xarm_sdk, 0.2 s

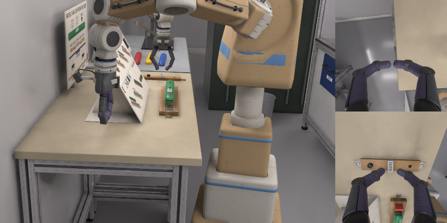R 402 -399 58, 0 0 -100, -99 -17 0, 28, tips 0 -23 146, 0 21 147. L 386 449 107, 0 0 -100, 12 -99 0, 4, tips 0 13 128, 0 -8 128. Base. Camera 25 1506 548, 17 -92 -34, -98 -19 4
right.set_servo_cartesian([402.0, -399.1, 58.2, 179.8, 0.0, -80.2])
right.set_gripper_position(186)
right.move_thumb(0.0, -22.8, 146.3)
right.move_index(0.0, 21.5, 146.8)
left.set_servo_cartesian([385.7, 448.5, 107.0, -179.8, -0.2, 7.0])
left.set_gripper_position(26)
left.move_thumb(0.0, 12.7, 128.3)
left.move_index(0.0, -7.8, 128.3)
base.move(0.0, 0.0, 0.0)

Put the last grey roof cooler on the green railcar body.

right.set_servo_cartesian([402.2, -398.9, 58.2, 179.8, -0.1, -80.2])
right.set_gripper_position(188)
right.move_thumb(0.0, -22.0, 146.4)
right.move_index(0.0, 21.8, 147.1)
left.set_servo_cartesian([385.7, 448.3, 107.0, -179.9, -0.1, 7.0])
left.set_gripper_position(0)
left.move_thumb(0.0, -8.3, 112.3)
left.move_index(0.0, 20.2, 103.3)
